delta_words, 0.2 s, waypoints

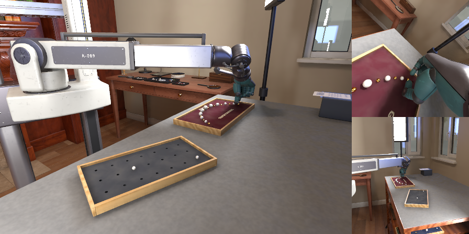R 266 260 874, 0 100 0, 50 0 87, 3, tips 18 31 105, 19 62 105, 7 35 83, -9 31 74, -18 32 66. Camera 282, -1 34 94, 100 2 0

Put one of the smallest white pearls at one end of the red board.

R left 13 up 21 near 23 cw 6 open 3t500499499i499503500m500501502r500500502l500500501
